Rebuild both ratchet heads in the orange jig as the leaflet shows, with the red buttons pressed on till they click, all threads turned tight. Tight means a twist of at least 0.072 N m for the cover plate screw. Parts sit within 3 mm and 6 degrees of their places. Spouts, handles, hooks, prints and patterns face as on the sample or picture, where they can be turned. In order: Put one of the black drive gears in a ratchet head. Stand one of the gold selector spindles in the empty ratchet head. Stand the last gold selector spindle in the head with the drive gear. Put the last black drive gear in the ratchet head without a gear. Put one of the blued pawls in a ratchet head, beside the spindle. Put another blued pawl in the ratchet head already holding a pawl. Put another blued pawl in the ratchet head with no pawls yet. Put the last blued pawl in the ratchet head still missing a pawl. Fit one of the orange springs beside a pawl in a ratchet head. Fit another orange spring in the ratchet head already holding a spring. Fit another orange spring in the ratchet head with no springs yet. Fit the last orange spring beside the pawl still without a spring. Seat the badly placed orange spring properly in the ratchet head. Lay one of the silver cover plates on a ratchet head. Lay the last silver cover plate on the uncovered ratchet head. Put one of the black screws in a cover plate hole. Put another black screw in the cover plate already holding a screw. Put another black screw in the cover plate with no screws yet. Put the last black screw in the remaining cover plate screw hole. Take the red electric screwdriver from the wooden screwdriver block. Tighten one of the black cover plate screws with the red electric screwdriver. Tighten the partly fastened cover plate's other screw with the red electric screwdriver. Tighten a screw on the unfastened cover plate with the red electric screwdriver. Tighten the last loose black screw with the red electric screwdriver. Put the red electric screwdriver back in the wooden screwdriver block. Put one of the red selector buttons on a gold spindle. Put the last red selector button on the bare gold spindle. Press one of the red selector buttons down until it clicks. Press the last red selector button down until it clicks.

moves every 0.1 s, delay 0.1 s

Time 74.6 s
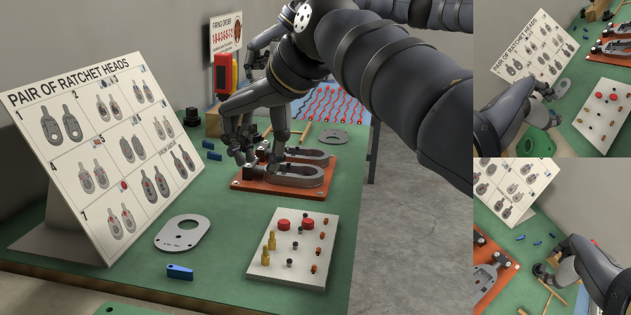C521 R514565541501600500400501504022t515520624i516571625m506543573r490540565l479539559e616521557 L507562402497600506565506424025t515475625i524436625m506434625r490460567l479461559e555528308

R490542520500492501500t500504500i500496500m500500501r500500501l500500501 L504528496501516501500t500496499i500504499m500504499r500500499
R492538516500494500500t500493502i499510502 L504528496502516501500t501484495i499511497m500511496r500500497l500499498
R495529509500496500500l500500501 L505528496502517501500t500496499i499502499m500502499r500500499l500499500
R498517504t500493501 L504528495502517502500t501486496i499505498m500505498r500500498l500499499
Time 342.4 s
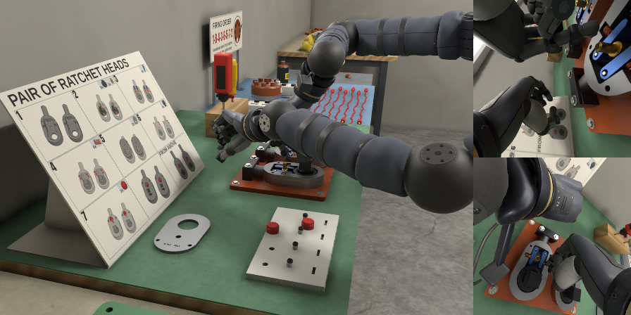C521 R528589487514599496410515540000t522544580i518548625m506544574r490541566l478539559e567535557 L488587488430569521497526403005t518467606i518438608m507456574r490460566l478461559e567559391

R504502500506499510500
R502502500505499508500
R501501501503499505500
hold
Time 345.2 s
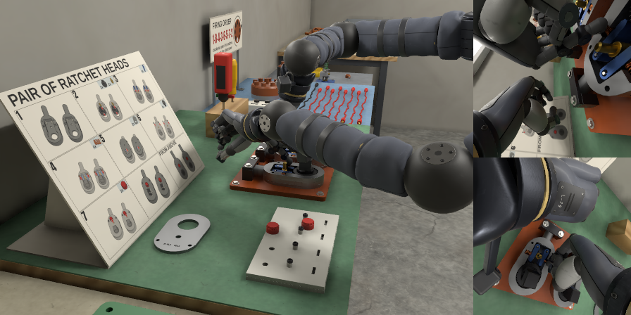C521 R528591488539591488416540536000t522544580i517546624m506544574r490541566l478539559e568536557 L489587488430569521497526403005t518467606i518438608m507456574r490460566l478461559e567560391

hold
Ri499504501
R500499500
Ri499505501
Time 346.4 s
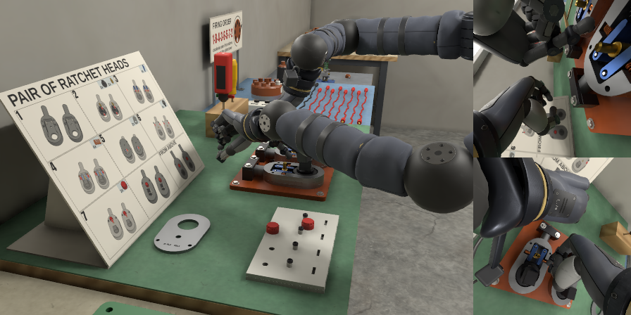C521 R528588488533594490414534537000t522544580i517548624m506544574r490541566l478539559e568534557 L488587488430569521497526403005t518467606i518438608m507456574r490460566l478461559e567560391

hold
hold
R500498500
R500494500
R500487500
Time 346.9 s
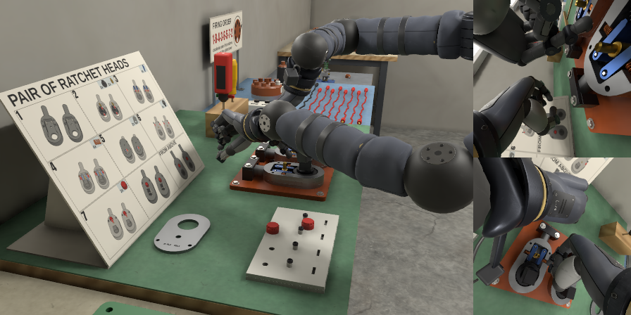C521 R528587488533594490414534537000t522544580i517548624m506544574r490541566l478539559e568534557 L488587488430569521497526403005t518467606i518438608m507456574r490460566l478461559e567560391

R500480500
R501476500
R501477499
R500484500
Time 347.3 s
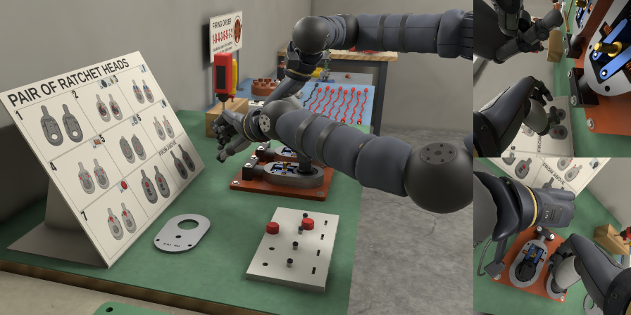C521 R528577488533594490414534537000t522544580i517548624m506544574r490541566l478539559e567530557 L488587488430569521497526403005t518467606i518438608m507456574r490460566l478461559e567560391

R500492500
hold
R500499500
hold
hold
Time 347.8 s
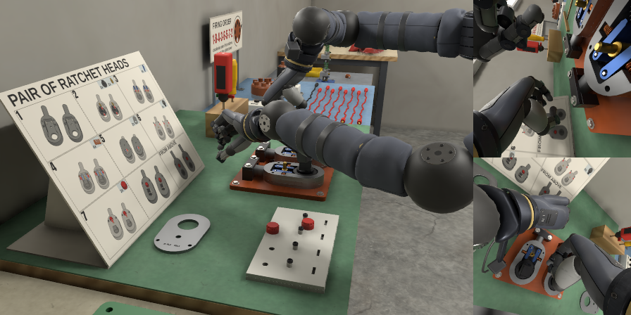C521 R528575488533594490414534537000t522544580i517548624m506544574r490541566l478539559e567529557 L488587488430569521497526403005t518467606i518438608m507456574r490460566l478461559e567560391

Rt499500502i499503501
Rt499498518i498517504
Rt496481538i497533504
Rt495458540i499543500l501500500
Rt495448524i500538496
Rt498461506i501523496
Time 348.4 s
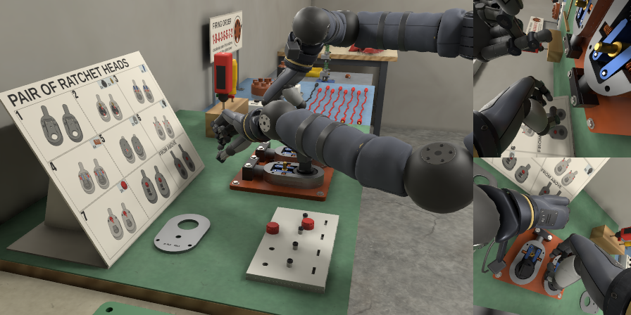C521 R528575488533594490414534537045t516508625i515592627m506544574r490541566l478539559e567529557 L488587488430569521497526403005t518467606i518438608m507456574r490460566l478461559e567560391

Rt499482499i500513497
Rt500494499
Rt500497499
hold
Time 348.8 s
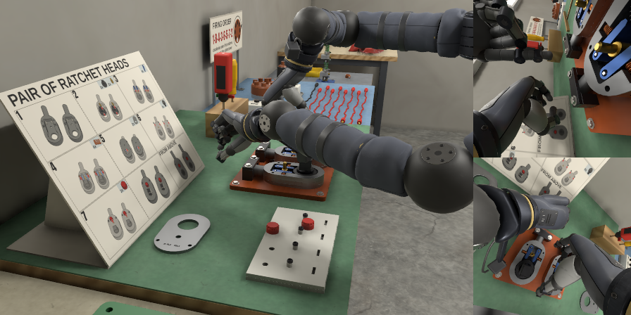C521 R528575488533594490414534537070t515489623i515605624m506544574r490541566l479538559e567529557 L488587488430569521497526403005t518467606i518438608m507456574r490460566l478461559e567560391

Rt500511501i500492502 L501499498
R501500499500500501500t499517501i500489501 L503498495499500499500
R502500497500499503500t499516501i500488501 L508495485499501496500
R504501495501498505500t500512500i500489500 L515489473498501492500
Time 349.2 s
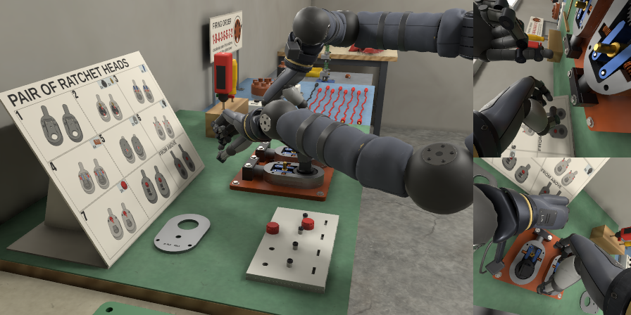C521 R528575488532594490413533537053t515501624i515596625m506544574r490541566l479538559e567529557 L489587487431570520497525403005t518467606i518438608m507456574r490460566l478461559e567559388

R506502493502497506500t500513500i500488500e499496499 L520485462496501489500
R508503491502496507500t500514500i500488500 L524483457496502488500
R508504491502496507500i500488500 L525483454496502487500
R507504492502496508500t500502500i500494500 L525484454495502486500
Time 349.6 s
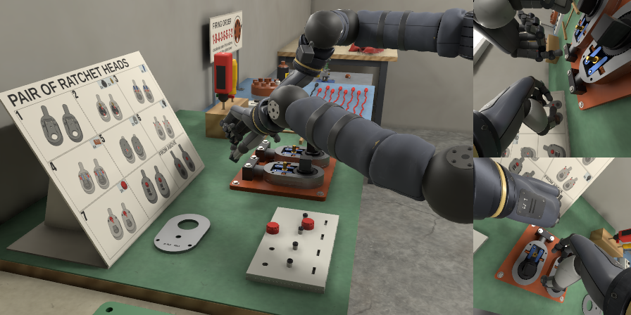C521 R531577484522597494408523532029t515518624i515580625m506544574r490541566l479538559e567529557 L500580468445582518498520402005t518467606i518438608m507456574r490460566l478461559e569554371

R507504492501496508500t500501500i500495500 L525488454495502486500
R508504492501496508500t500498500i500499500 L525492454495502486500
R508504492502496508500t500503499i500494499m500500499r500500499l500501499 L526496453495502486500e514488468
R507503492502496507500t500502500i500497500m501500500r500499500l500501500 L526497453495502486500e516488469
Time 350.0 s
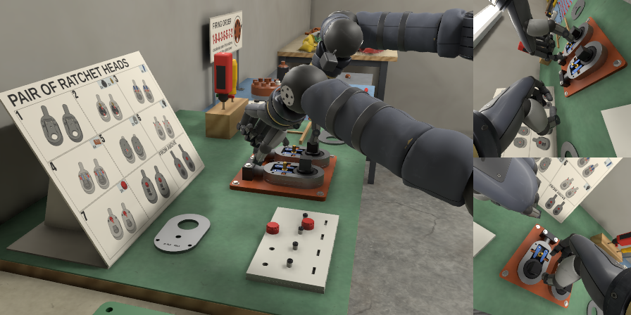C521 R533578482512599497405512528027t515518624i515576625m506544574r490541566l479538559e566530555 L510577450460591513499514401005t518467606i518438608m507456574r490460566l478461559e575549357

R507503492501496507500t500504500i500497500m500500499 L525499453495502486500
R507503493501496507500t500501500i500501500m500500501 L525499454495502486500
R505503495501497505500 L525500454495502486500
R503501497501499503500t500499500r500501500 L525499454495501486500
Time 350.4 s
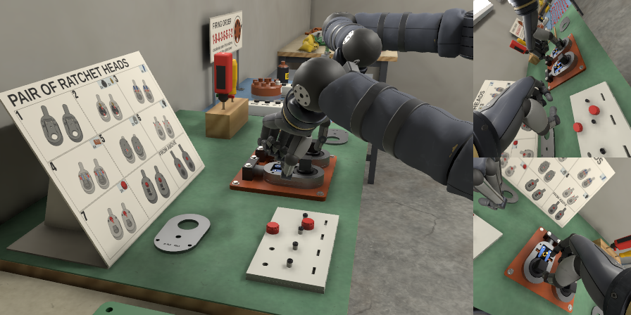C521 R536580478502600500402502522022t515521624i515573625m506543574r490540566l478539559e565530554 L522577430479597507498507400005t518467606i518438608m507456574r490460566l478461559e582546345

L524500456495501487500
L522500459496502488500
R500500500 L517500468497502490500e513493486
L511500481498501494500
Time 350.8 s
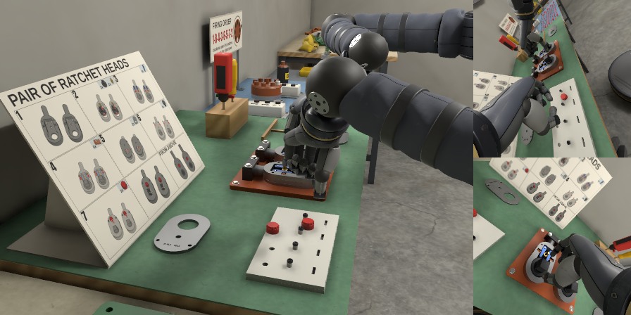C521 R536580478500600500402500522023t515521624i515574625m506543574r490541566l478539559e565531553 L533577410498600501497501400005t518467606i518438608m507456574r490460566l478461559e590543337

L505500492499500497500
hold
L500500499
hold
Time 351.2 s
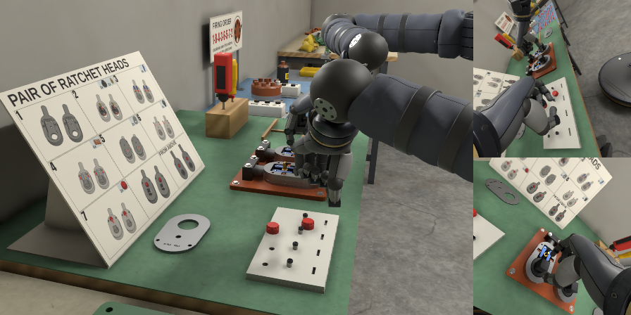C521 R536580478500600500402500522023t515521624i515574625m506543574r490541566l478539559e565531553 L534577408500600501497501400005t518467606i518438608m507456574r490460566l478461559e591543336

L500500500
R500501500
R500502500500499500500
R500504500
R500508500
